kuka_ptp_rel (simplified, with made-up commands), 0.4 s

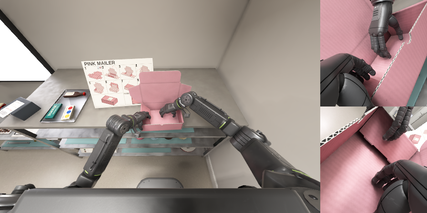R joints 42 28 -55 87 74 -64 -49, 502 -51 874, 8 1 -100, 5 100 1, 60, tips 11 3 104, 17 76 105, 3 75 105, -11 77 102, -23 77 91. L joints 0 18 -20 126 23 -71 3, 430 84 911, 11 -16 -98, -86 48 -17, 66, tips 13 0 104, 18 -79 106, 3 -79 105, -11 -81 102, -20 -80 90. Torso joints 788. Base. Head 0 52. Camera 123 -1 1452, 62 0 -78, 0 -100 0

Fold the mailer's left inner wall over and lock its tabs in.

R: PTP_REL {A1 -0.04, A2 -0.01, A3 -0.01, A4 -0.04, A5 -0.01, A6 0.05, A7 -0.05}
R: GRIP(57.9)
L: PTP_REL {A1 5.22, A2 7.45, A3 -4.67, A4 -2.11, A5 8.48, A6 2.19, A7 -9.72}
L: GRIP(66.0)
L: SET_ring({ring_x -0.6, ring_y 1.5, ring_z -0.3})
L: SET_little({little_x -3.3, little_y 0.6, little_z 0.6})
